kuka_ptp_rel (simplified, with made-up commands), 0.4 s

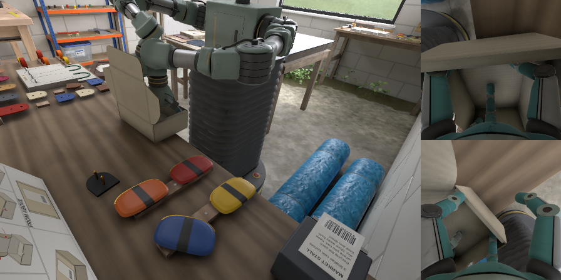R joints 106 20 -111 109 -128 94 41, 512 -84 867, 32 -14 -94, -89 -39 -25, 98, tips 0 -59 147, 49 28 147, -46 33 147. L joints 88 25 -93 94 -124 103 64, 510 91 817, 0 -1 -100, 90 44 -1, 73, tips 0 43 147, 42 -25 146, -35 -21 147. Torso joints 261. Base. Camera 866 664 1242, -59 -55 -59, -71 70 6

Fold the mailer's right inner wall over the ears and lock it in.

R: PTP_REL {A1 4.23, A2 7.02, A3 7.25, A4 -0.52, A5 10.27, A6 -1.67, A7 -11.40}
R: GRIP(69.3)
R: SET_thumb({thumb_x 0.0, thumb_y 9.1, thumb_z -1.7})
R: SET_index({index_x -18.8, index_y -9.9, index_z -2.0})
R: SET_middle({middle_x 16.2, middle_y -19.6, middle_z -0.8})
L: PTP_REL {A1 1.35, A2 -0.84, A3 2.50, A4 2.23, A5 -2.44, A6 2.60, A7 13.09}
L: GRIP(76.9)
L: SET_index({index_x -5.3, index_y 2.5, index_z -0.2})
L: SET_middle({middle_x -1.0, middle_y 0.2, middle_z -0.1})
